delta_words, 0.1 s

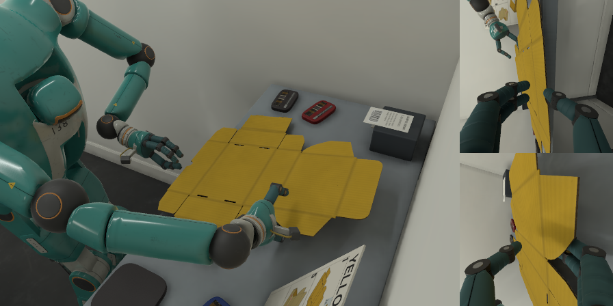R 60 679 567, 46 49 74, -9 86 -51, 47, tips 0 -32 145, 12 32 147, -12 31 147. L -209 733 796, 85 19 -49, -12 98 17, 21, tips 0 20 145, 12 -18 146, -12 -19 146. Base. Camera 759, -6 67 74, 100 8 0

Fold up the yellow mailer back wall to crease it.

R right 0 tipaway 0t500500500i500500500m500500499 L right 2 up 24 near 2 tipaway 6 cw 3 tipright 2 open 8t500505500i500495500m500495500 B500500500
